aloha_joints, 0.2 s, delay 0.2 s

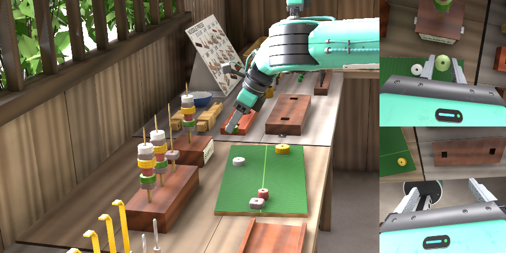R joints 103 73 -85 118 -79 103 -134, 471 -382 309, 0 0 -100, 0 -100 0, 110. L joints 89 -2 -107 80 60 -68 -94, 645 -145 99, 50 -6 -87, -12 -99 0, 34. Torso joints 601. Camera 476 1330 608, 18 -93 -32, -98 -17 -6
[1.556, -0.034, -1.869, 1.402, 1.055, -1.188, -1.639, 0.31, 1.792, 1.266, -1.487, 2.051, -1.375, 1.800, -2.331, 1.00, 0.601]

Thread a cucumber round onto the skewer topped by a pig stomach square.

[1.650, 0.156, -1.833, 1.520, 1.130, -1.187, -1.749, 0.29, 1.793, 1.267, -1.487, 2.050, -1.374, 1.801, -2.332, 1.00, 0.600]
